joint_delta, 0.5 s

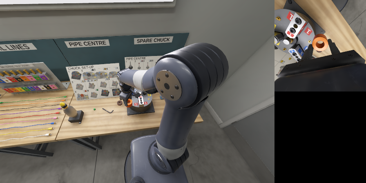R joints -29 19 101 1 59 147, 380 177 166, -1 1 -100, -88 48 1, 53. Torso joints 538. Base. Head -5 50. Camera 17 147 699, 64 -6 -77, -9 -100 0

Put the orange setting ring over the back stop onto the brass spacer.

R655546386495569348490 B500500500
